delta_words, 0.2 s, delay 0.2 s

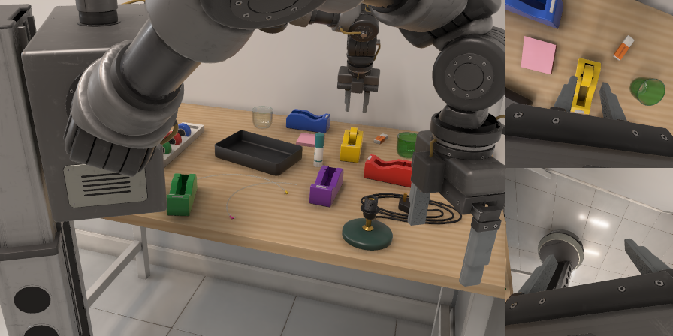R 223 352 508, 0 100 0, 20 0 -98, 110. L 303 525 1436, 7 97 25, 97 0 -25, 38. Base. Camera 659, 0 45 89, 100 -1 0

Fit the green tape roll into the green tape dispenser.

R right 0 L up 12 tipaway 0 B500500500
